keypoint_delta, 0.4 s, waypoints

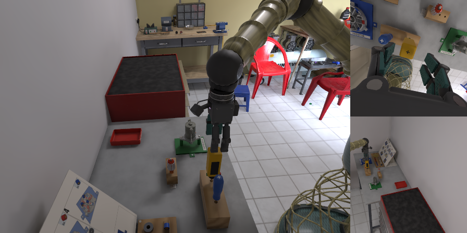R 113 421 473, 0 100 0, -4 0 100, 70. Camera 695, -2 57 82, 100 4 0

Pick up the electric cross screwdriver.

R498617497499500501499500501
